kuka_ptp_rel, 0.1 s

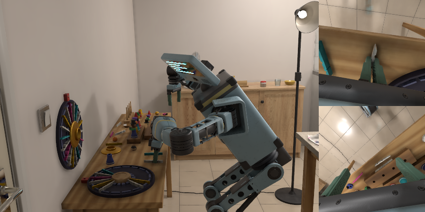R joints 145 69 -73 133 -59 110 -81, 340 -296 214, -1 0 -100, 48 88 0, 110. L joints 118 53 -86 129 76 -87 69, 447 205 15, 17 -2 -99, 12 99 0, 6. Torso joints 270. Base. Camera 317 1809 678, 6 -97 -23, -100 -5 -5

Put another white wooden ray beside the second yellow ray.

L: PTP_REL {A1 0.75, A2 0.25, A3 0.78, A4 0.26, A5 1.24, A6 -0.76, A7 -0.13}
L: GRIP(0.0)
